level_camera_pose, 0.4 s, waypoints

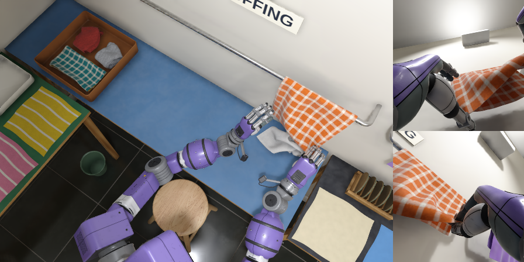R 409 1017 319, 66 27 71, 18 -96 20, 0, tips 15 39 125, 21 50 126, 5 49 126, -13 47 121. L 276 1043 457, 84 -27 48, 23 96 13, 93, tips 15 7 124, 21 -100 126, 4 -100 126, -13 -100 122. Base. Camera 2126, 1 93 35, 100 -1 0
R602754330566527571518404520000t500500500i500500500m500500500r500500500 L569761364584473548523596513093t500500500i500500500m500500500r500500500 B500500500

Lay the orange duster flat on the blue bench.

R602754330566527570518404520000t505539478i497476487m500487492 L575757367582466547530594517092
